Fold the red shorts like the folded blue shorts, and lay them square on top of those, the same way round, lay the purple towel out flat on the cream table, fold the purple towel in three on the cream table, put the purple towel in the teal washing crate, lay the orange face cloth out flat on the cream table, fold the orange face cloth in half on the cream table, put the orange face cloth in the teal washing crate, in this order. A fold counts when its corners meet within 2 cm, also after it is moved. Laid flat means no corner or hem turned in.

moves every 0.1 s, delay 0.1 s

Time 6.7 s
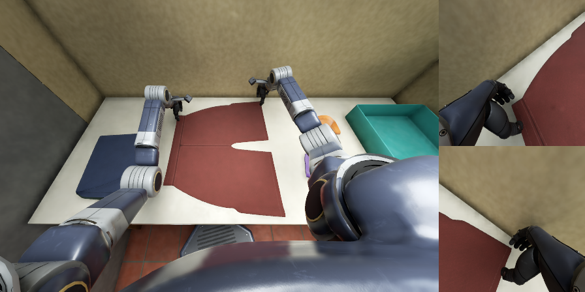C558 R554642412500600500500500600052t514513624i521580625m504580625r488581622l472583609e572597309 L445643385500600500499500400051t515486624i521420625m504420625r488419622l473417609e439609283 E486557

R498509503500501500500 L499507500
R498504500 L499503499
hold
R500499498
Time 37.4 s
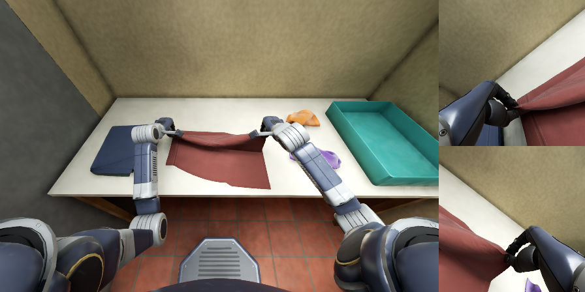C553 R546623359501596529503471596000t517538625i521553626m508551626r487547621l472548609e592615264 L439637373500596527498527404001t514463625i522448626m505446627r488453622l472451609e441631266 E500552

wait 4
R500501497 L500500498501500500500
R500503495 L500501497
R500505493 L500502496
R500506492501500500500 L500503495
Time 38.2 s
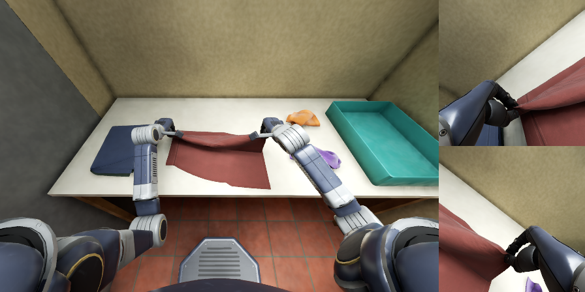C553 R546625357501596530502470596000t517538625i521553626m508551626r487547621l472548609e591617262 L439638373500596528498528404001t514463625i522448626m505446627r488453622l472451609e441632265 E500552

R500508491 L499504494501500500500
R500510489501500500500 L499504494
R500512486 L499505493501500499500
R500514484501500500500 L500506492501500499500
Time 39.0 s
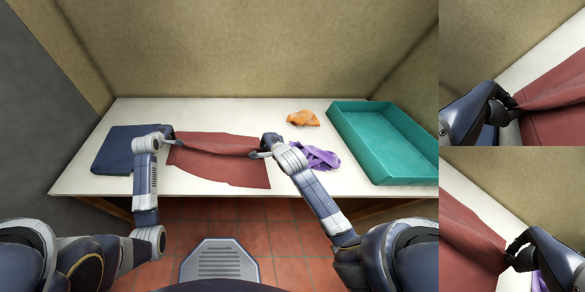C553 R546637345501595532503467595000t517538625i521553626m508551626r487547621l472548609e585625243 L439643367501595531498531405001t514463625i522448626m505446627r488453622l472451609e442634256 E500552

R499513486 L499505493t506459478
R499511488501500500500 L500504493501500500500
R500509490 L500504494
R500507491 L500503495
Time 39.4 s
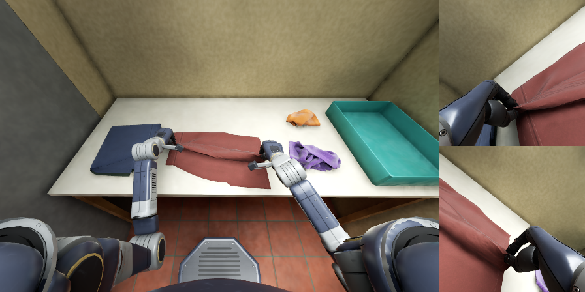C553 R545641341501594534503466594000t517538625i521553626m508551626r487547621l472548609e583627235 L439645365501595532498532405001t514463625i522448626m505446627r488453622l472451609e442635252 E500552

R500505493 L500503496
R500504495 L500502497501500500500
hold
hold
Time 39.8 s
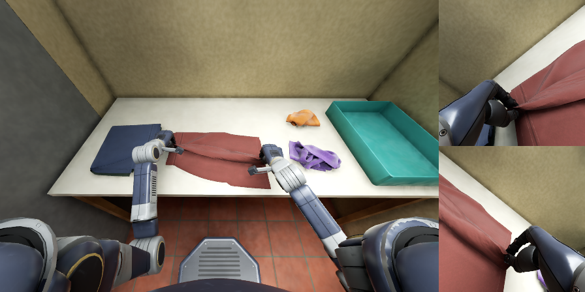C553 R545643339501594534503466594000t517538625i521553626m508551626r487547621l472548609e584626232 L439646364501595533498533406001t514463625i522448626m505446627r488453622l472451609e442635251 E500552

hold
hold
R500500498501500500500 L499500498
R500501496502500500500e508494497 L499501497501500500500
R500502494502500500500e512492497 L500501496502500500500
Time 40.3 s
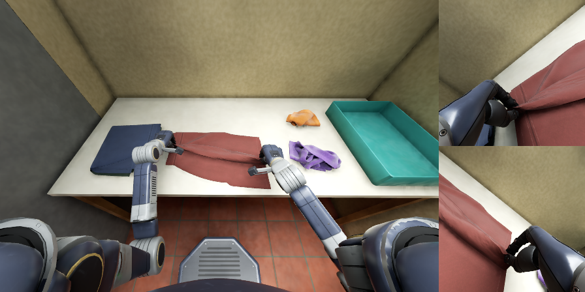C553 R545643339501594535503465594000t517538625i521553626m508551626r487547621l472548609e586625232 L439646363501594533498533406001t514463625i522448626m505446627r488453622l472451609e442635250 E500552

R500503494502500500500e510493496 L500501496502500500500
R500504493503500500500e509494493 L500502495503500500500
R500504491503500499500e509493491 L499502494503500500500
R500505489503500500500e508493489 L499504492504500500500
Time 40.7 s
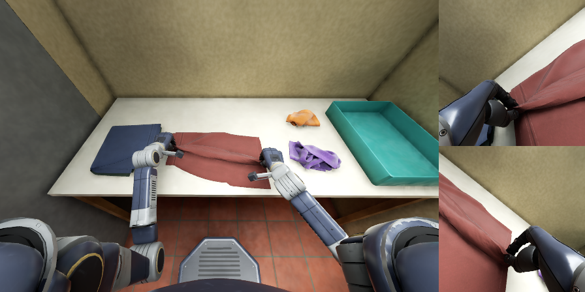C553 R545645336501592538502462592000t517538625i521553626m508551626r487547621l472548609e590622229 L439647362501593537498537407001t514463625i522448626m505446627r488453622l472451609e442636246 E500552

R499506489504500500500e507492487 L500504492505500500500
R499507488504500500500e506492487 L500504492504500500500
R500507488503500500500e506493488 L499504492504500500500
R500506490503500500500e505494490 L499504493504500500500
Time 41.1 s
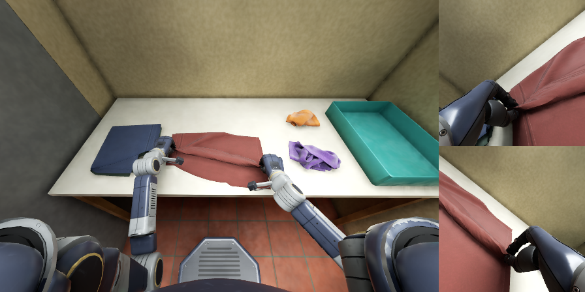C553 R545648331501590543502457590000t517538625i521553626m508551626r487547621l472548609e592619223 L438650359501590543498543410001t514463625i522448626m505446627r488453622l472451609e443636239 E500552

R500505491503499500500e505494492 L500503493504500500500
R499505491503499500500e507493495 L500502494503500500500
R499504492502500500500e507493498 L500502495502500500500
R500503495501500500500e506495501 L499502496502500500500
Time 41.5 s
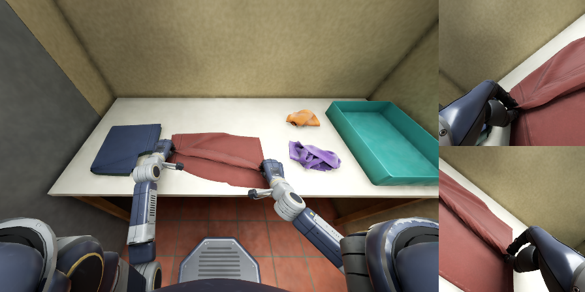C553 R545650328501588547502453588000t517538625i521553626m508551626r487547621l472548609e595616220 L439650357501588547498547412001t514463625i522448626m505446627r488453622l472451609e443636235 E500552

R500502497501500500500e505496502 L499502497
R500501497
hold
hold
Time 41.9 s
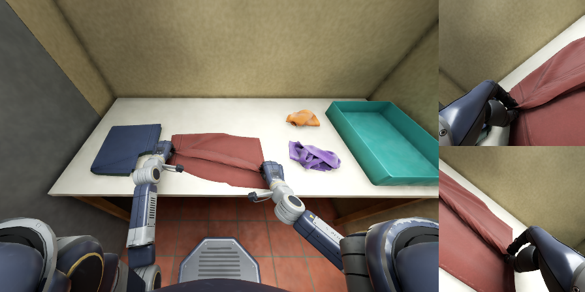C553 R545651327501588548502452588000t517538625i521553626m509551626r487547621l472548609e596614220 L438651356501588548498548412001t514463625i522448626m505446627r488453622l472451609e443636234 E500552

Lm500515492
Rt503540478i497476488r500501500l500501500 Lt506460478i497524488m500514492
R500500499499500500500t501528487i499488495m496495496r499507501l499506501e503499505 L500499499499500500500t504472487i498514494m501506495r499493501l498494501
R500499499498500500500t499502497i500506499m496511500r499517502l498518501e507497509 L500498499t502498497i499493500m502490499r499481501l498485501
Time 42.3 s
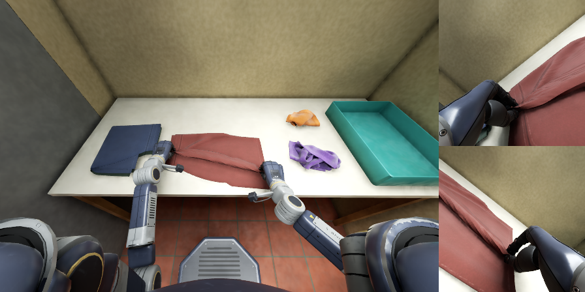C553 R545651327501588548502452588000t517538625i522553626m508552626r487548621l472550610e597614221 L438651356501588547498547412000t514462625i522447627m502446626r487452622l472450610e443636234 E500552

R500498499498500500500t498483499i499520499m498518500r500527502l499525500e508495511 L500498499498500500500t501517500i499481499m501482499r499472501l499474500
R500497498498500499500t498477500i499520499m498521500r500519500l500519500e508494511 L500497499498500500500t501522500i498480499m501484499r500481500l501480500
R500497498498500500500t498477501i499519499r501509498l501509499e507494510 L499497498498500500500t500523501i499481498m501485500r501492498
R499498498498500500500t499491500i500507499m499508499r501505498l502506499e507494509 L499497497498500500500t500509500i500492499m501493500r501496498l502494499
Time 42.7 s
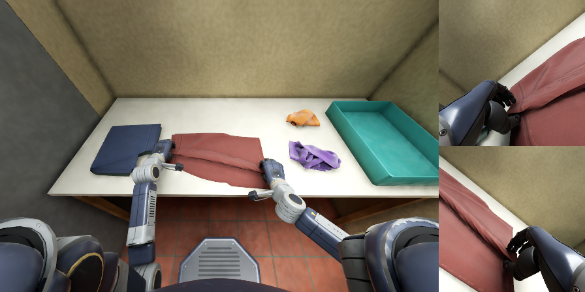C553 R545650327501589545502455589038t515520624i521574625m504573626r487572622l471573610e601611225 L438650356501589545498545411037t515479624i520426626m504427625r487427622l471426610e443636235 E500552

R499498497498500500500t500497500i500501500m500502500e507494510 L499498497498500500500t500505500i501498500m500497500
R499498497498500500500r500503500e508493509 L500499497498500500500t499502500i501502500r500497500
R500498496498500500500e507493509 L500498497498500500500
R500498496498500500500e507493509 L500498496498500500500i500501500
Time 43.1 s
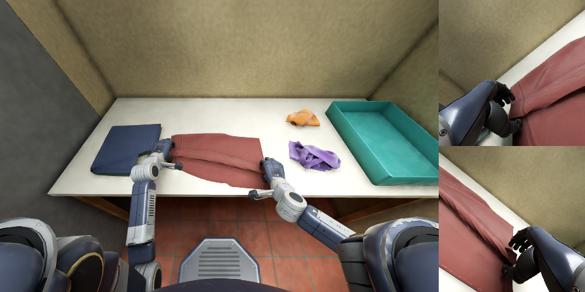C553 R545650326501591542502458591043t515518624i521575625m504575626r488576621l473577609e604609229 L438650355501591542498542409043t515483624i521425625m504424625r487424621l473423609e443636236 E500552

R500499496t500501500e507493509 L500499496t500500501
R499498496498500500500e506493509 L500499496498500500500t500499500
R499498496497500500500e505494508 L500498496497500500500
R499499496496500500500 L499498495496500500500t500499500
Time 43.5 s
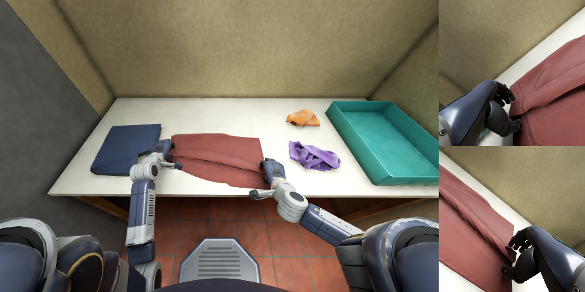C553 R545649324501592538502462592042t515518624i521575625m504575626r487576621l473577609e607605233 L438649353501592538498538408043t515482624i521425625m504424625r487424621l473422609e443636236 E500552

R500499495495500500500 L499499494496500500500
R501499493494500500500 L499499493496500500500
R500499492494500500500 L499499492495500500500
R499498491494500500500 L499499491495500500500
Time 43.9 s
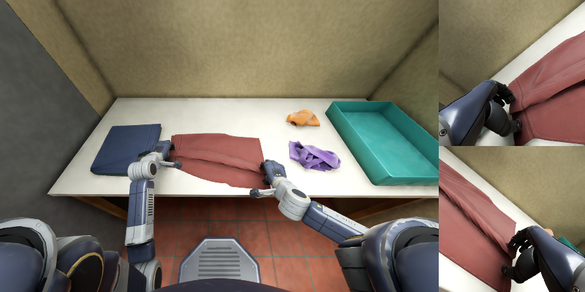C553 R545649321500596529502471596042t515519624i521575625m504575626r487576621l473577609e609603235 L438649349500595531498531405042t515482625i521425625m504424625r487424621l473422609e443636237 E500552

R500499490494500500500 L499499490495500500500
R500499490494500499500 L499499490495500500500
R500499490494500499500 L499499490495500500500
R500499490494500500500 L499499489495500500500
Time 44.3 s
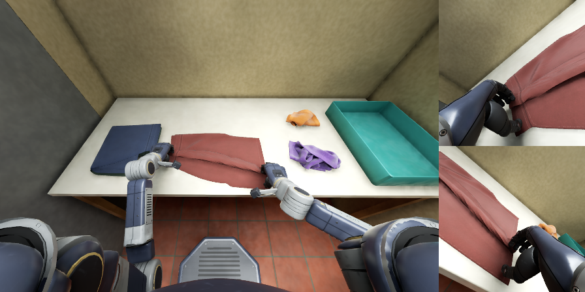C553 R545649317501598521502479598042t515519624i521575625m504575626r487576621l473577609e611601237 L438649346500597525498525403042t515482625i521425625m504424625r487424621l473422609e443636237 E500552

R500499491494500500500 L499499489495500500500
R500499492494500500500 L499499490495500500500
R500499493495500500500 L499498491495500500500
R500498494495500500500 L499498491495500500500
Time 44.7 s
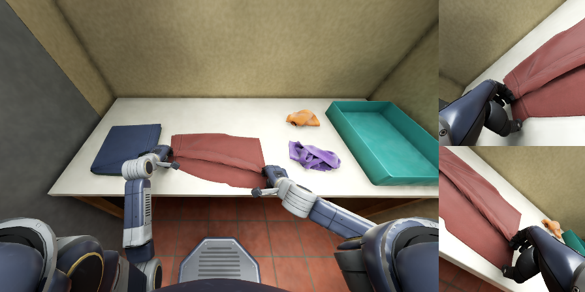C553 R545649313500599512502488599042t515519624i521575625m504575626r487576621l473577609e612599238 L438649341500599517498517401042t515482625i521425625m504424625r487424621l473422609e443636237 E500552

R501495495495500500500e501498504 L499496492496500500500
R500492496495500500500e500502501 L499492492
R500488496496500500500 L499488492498500500500
R501484496496500500500 L498486492
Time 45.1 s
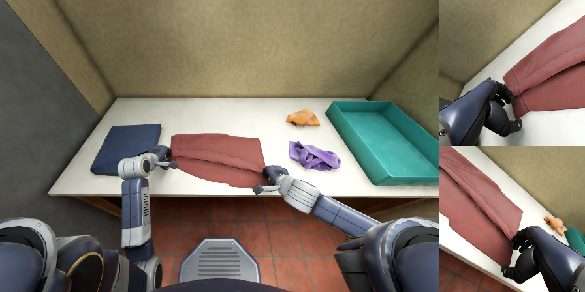C553 R545646311500600505502495600042t515519624i521575625m504575626r487576621l473577609e612599240 L437646338500599513498513401042t515482625i521425625m504424625r487424621l473422609e443636239 E500552

R501483497496500500500 L498483493498500500500
R501483497497500500500 L499483494498500499500
R500489498498500500500 L499489496
L499496498499500500500
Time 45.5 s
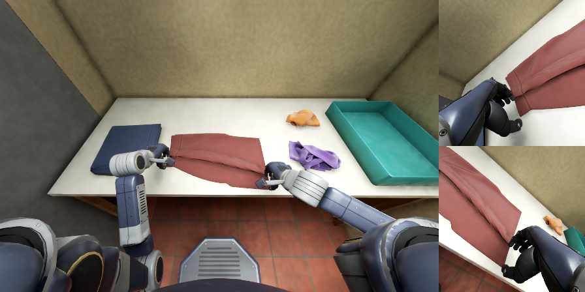C553 R546639310500600500502500600042t515519624i521575625m504575626r487576621l473577609e613597243 L437639335501599510498510401042t515482625i521425625m504424625r487424621l473422609e442636242 E500552

hold
R500500499
hold
hold
R498499503t500508500i500492500m500491500r500492500l500492500 L501500503t500491500i500508500m500508500r500508500l500508500
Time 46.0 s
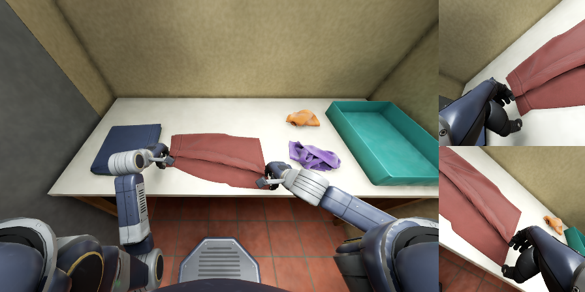C553 R546639310500600500502500600042t515519624i521575625m504575626r487576621l473577609e613597243 L437639335500600510498510400042t515482625i521425625m504424625r487424621l473422609e442636243 E500552

R496499508t500511500i500488500m500487500r500488500l500489500 L502500507t500488500i500512500m500512500r500512500l500512500
R494500513t500511501i500488500m500487500r500488500l500489500 L504500511t500488500i500512500m500512500r500512500l500512500
R492500517t500510501i500494500m500494500r500490500l500490500 L505499514499500500500t500494500i500506500m500505500r500506500l500505500
R490500521t500503500i500494500m500495500r500495500l500495500 L506500517t501490497i500505499m500502499r500505500l500505500
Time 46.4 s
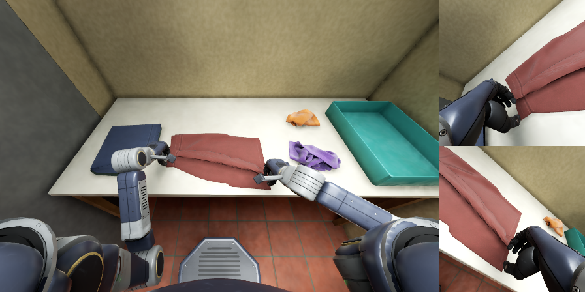C553 R544639315500600500502500600019t515529625i521563626m504562626r487564621l473566609e611599250 L438639339500600509498509400019t515470625i521437625m504436625r487436622l472434609e442636248 E500552

R489500524499500500500t500505500r500497500l500496500e490503531 L507500520499500500500t500498500i500503500m500503500
R487500526t500507498i500495499m500496499e489501533 L508500522498500500500t500495498i500503499m500502499r500504500l500504500
R486500527t500503500i500499500m500499500 L508501523498500500500t501483494i499509497m500505498
R487500524500500500500 L508502521498500500500t499500500i500501500m500500501
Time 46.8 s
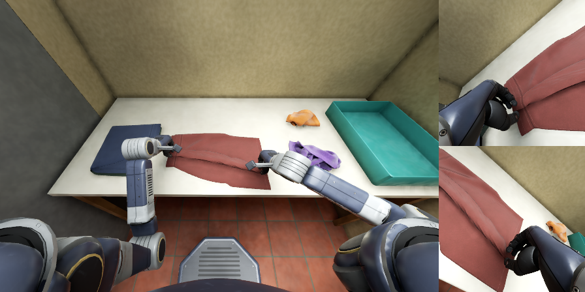C553 R539639326500600499502501600007t515536624i521558625m504558625r487559621l472561609e606600263 L442640348500600506498506400010t515464623i521441625m504439624r487440622l472439609e442634258 E500552

R488500521 L508502518498500500500t501491497i500505499m500503500
R489502519500500500500t500499500 L508503515t499508504i500497502m500500502
R489505518 L508505514499500500500t501497500i500502500m500502500
R489508516500500500500 L507508513498500500500t502488495i499507497m500504498
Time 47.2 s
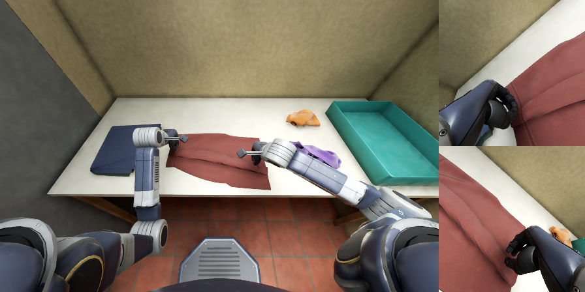C553 R534641337500600498502502600009t515535624i521559626m504559626r487559621l472561609e601601272 L446642357500600503498503400003t515460623i521443625m504441625r487441622l472439609e443632264 E500552

R491511514499500500500 L507510511498500500500t500504501i500498500m500501500
R493512509e493500509 L505511507498500500500i500496501
R496512505 L502511504
R499511501 L501510502499500500500
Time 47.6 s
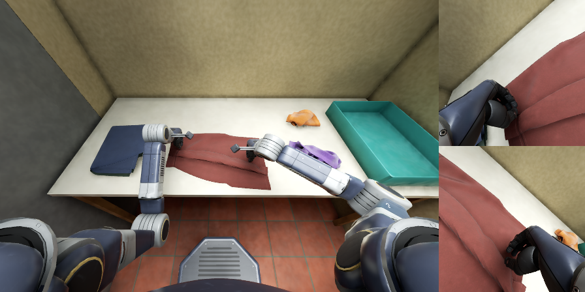C553 R531646341500600496502504600009t515535624i521559626m504559626r487559621l472561609e598602276 L448646361500600499498499400005t515462624i521442625m504442625r487441622l472439609e443631267 E500552

R499510499500500500500 L500510499498500500500
R500510499 L500509499498500500500
R500509499499500500500 L499509499t500501500
R500507499 L500506500499500500500
